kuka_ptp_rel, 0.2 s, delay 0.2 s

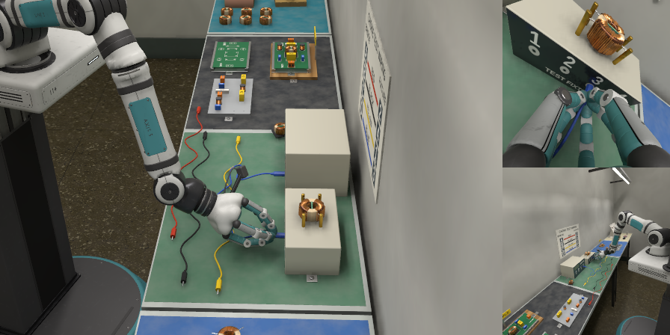R joints 22 64 95 -51 -46 126, 746 -122 50, 83 27 -50, 15 -95 -27, 3, tips 0 -7 145, 8 -1 146, 4 8 145, -7 10 147, -10 -3 148. Torso joints 777. Base. Camera 1147 -1272 1037, -30 78 -55, 94 35 -1

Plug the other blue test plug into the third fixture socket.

PTP_REL {A1 0.02, A2 -0.07, A3 0.12, A4 0.03, A5 -0.07, A6 -0.07}
GRIP(56.0)
SET_thumb({thumb_x 0.0, thumb_y -20.3, thumb_z 1.7})
SET_index({index_x 25.4, index_y -9.3, index_z 5.5})
SET_middle({middle_x 15.8, middle_y 20.0, middle_z 6.3})
SET_ring({ring_x -16.1, ring_y 21.2, ring_z 5.4})
SET_little({little_x -25.9, little_y -8.9, little_z 5.5})
